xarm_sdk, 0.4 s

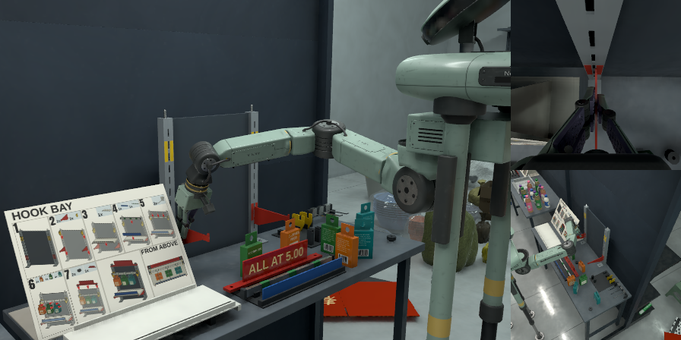R 833 245 122, 42 0 -91, 1 -100 0, 3. Base. Camera -328 1067 575, 71 -68 -19, -69 -72 0
arm.set_servo_cartesian([833.2, 245.5, 121.7, 180.0, -24.6, 0.4])
arm.set_gripper_position(18)
base.move(0.0, 0.0, 0.0)

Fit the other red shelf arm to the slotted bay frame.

arm.set_servo_cartesian([839.7, 251.6, 121.6, 180.0, -24.7, 0.4])
arm.set_gripper_position(0)
base.move(0.0, -0.1, 0.0)
